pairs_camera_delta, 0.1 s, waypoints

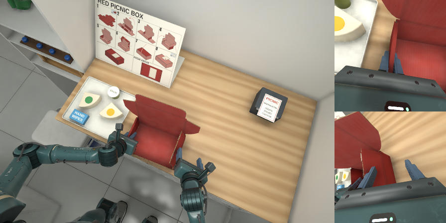R 86 174 842, 4 -43 90, 86 48 19, 79. L -154 100 961, 26 -28 93, 91 39 -13, 10. Base. Camera 967, 0 -34 -94

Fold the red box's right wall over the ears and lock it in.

R: position x=-30 y=-12 z=+26 rotation rx=+0.2 ry=-0.4 rz=+0.1 grip=+1 | L: position x=-1 y=+3 z=+5 rotation rx=+0.2 ry=+0.4 rz=+0.4 grip=-4 | base forward=+0 left=+0 turn_left=+0.1
